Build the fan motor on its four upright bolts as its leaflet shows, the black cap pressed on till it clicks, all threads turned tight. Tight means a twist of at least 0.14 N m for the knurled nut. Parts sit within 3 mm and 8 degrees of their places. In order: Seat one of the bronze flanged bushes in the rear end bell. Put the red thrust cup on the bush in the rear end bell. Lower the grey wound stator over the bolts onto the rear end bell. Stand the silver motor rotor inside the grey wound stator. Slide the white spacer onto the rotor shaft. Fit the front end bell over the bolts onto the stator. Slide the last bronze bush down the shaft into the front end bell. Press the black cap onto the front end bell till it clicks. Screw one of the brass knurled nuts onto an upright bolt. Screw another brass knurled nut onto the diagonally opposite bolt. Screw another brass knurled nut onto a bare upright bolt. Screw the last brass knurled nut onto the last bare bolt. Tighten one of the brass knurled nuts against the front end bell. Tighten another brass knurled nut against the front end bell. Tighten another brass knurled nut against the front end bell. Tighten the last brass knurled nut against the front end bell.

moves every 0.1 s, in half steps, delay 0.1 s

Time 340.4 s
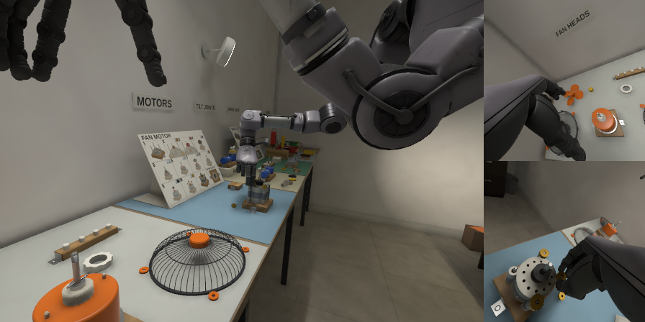C512 R509565464500600501491501400012t514534624i522562625m505559624r489540561l473538556e584500469 L463492308500600500600500505096t515512623i526395624m505394625r484394622l460398603e545496325

R501502499499608501500
R501502496499604501500t503513495r500501497l500501498
R501500496499600501500
R500500494500594503500
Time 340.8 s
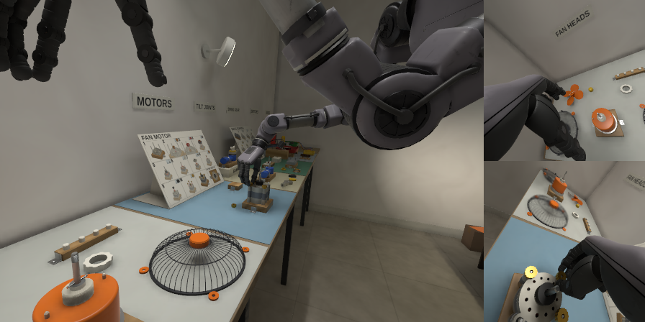C512 R510565464501600501422501437011t514534624i522562625m505559625r488541558l473538553e604492478 L463492308500600500600500505096t515512623i526395624m505394625r484394622l460398603e545496325

R497500495500596503500i500494498r500501499l500501498
R497500495500600503500
R496500496501604501500
R496500496501610501500
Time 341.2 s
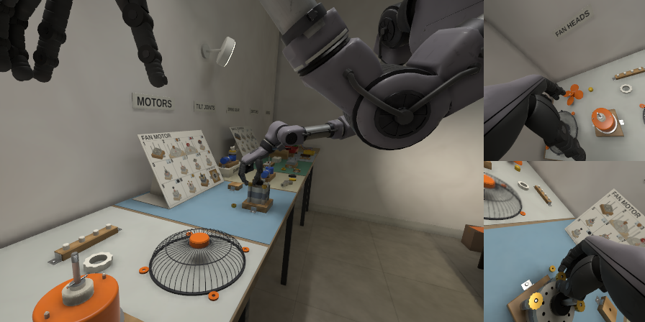C512 R510565464501600499400501493012t514534624i522561625m505559625r488542556l472539551e614502467 L463492308500600500600500505096t515512623i526395624m505394625r484394622l460398603e545496325

R494498497501612501500
R494498497501614501500t503511497i500496499m500497498
R493498499501614499500t501504499i500499500m500499500
R494498500501604499500t500499500i500501500m500501500
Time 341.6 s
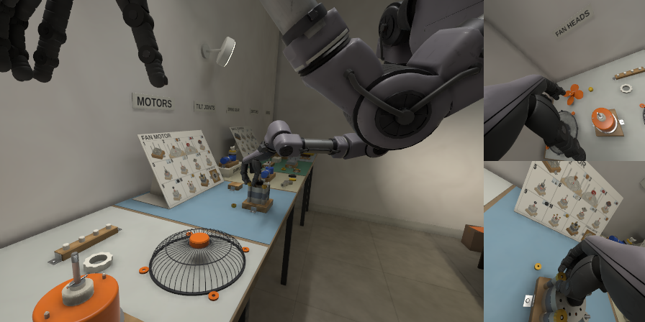C512 R510565463500600499434500575012t514533624i522561625m505559625r488542556l472540551e608519442 L463492308500600500600500505096t515512623i526395624m505394625r484394622l460398603e545496325

R496498499503566500500
R496498499503526500500t501500500i500502500m500501500
R499500499501506499500
Rt500499500m500501500
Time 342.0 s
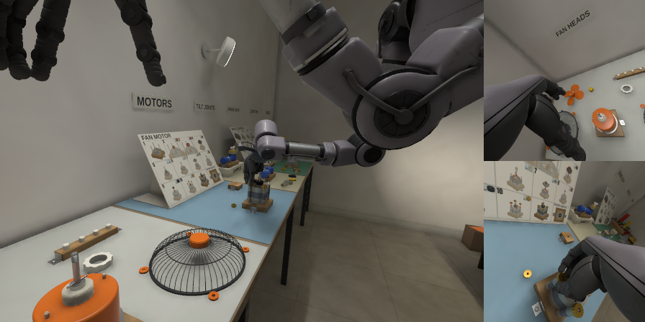C512 R509564463499600500478500598016t514531624i522562625m505561625r488542556l472540551e597523431 L463492308500600500600500505096t515512623i526395624m505394625r484394622l460398603e545496325

R499500499500492500500
R500500500500454500500i500499500
R501500501500412500500m500500499
R504500501500392500500
